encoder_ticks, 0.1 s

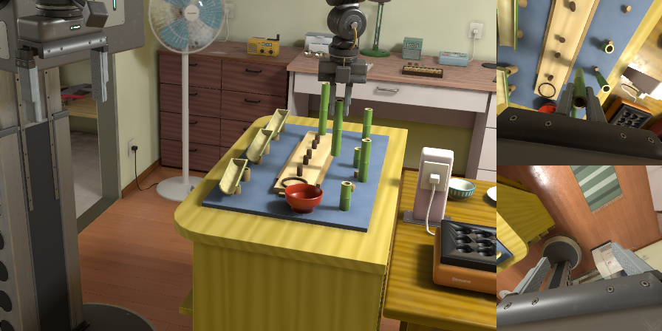R joints -37 138 39 118 -64 28 155, 453 -357 368, 0 0 -100, 0 -100 0, 110. L joints 102 48 -117 93 -71 6 71, 532 406 185, 1 0 -100, 90 44 1, 21. Torso joints 774. Base. Camera 1111 -948 629, -48 79 -38, 85 53 3
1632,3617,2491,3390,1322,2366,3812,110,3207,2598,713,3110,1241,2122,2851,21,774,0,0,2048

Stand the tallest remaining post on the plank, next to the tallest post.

1633,3616,2491,3392,1322,2365,3812,110,3226,2689,703,3182,1223,2100,2793,0,774,0,0,2048
